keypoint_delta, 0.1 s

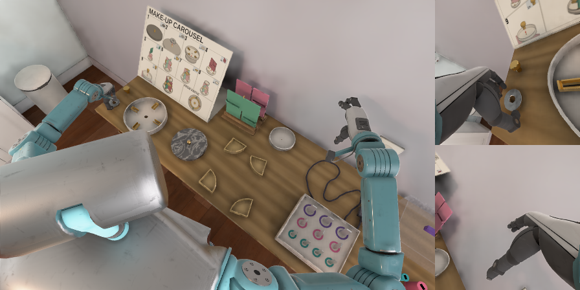R 379 622 415, 8 87 49, 14 -50 85, 96, tips 15 -12 123, 21 106 124, 4 106 125. L -476 908 716, 0 100 0, 8 0 -100, 39, tips 15 -10 115, 15 -84 116, 6 -44 74. Base. Camera 923, 1 88 47, 100 -1 0

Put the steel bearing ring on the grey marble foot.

Rt500500500 L500511500500499500500499500t500501500i500499500m500500500 B500500500
